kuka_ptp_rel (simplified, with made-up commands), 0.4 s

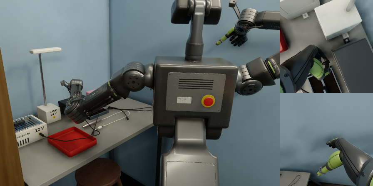R joints 28 131 31 141 -75 65 -49, 324 -207 497, 60 44 -67, 64 -77 7, 96, tips 15 -12 123, 21 106 124, 4 106 125, -13 107 122, -28 104 102. L joints 10 53 8 79 42 -87 140, 441 600 25, 67 -11 -73, 62 -45 64, 1, tips 18 -34 107, 19 -53 110, 7 -45 62, -10 -43 56, -22 -42 51. Torso joints 426. Base. Camera -836 171 624, 94 3 -33, 4 -100 2

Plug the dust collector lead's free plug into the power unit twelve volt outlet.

L: PTP_REL {A1 2.49, A2 0.04, A3 -1.18, A4 -2.91, A5 -0.25, A6 0.56, A7 -1.50}
L: GRIP(0.0)
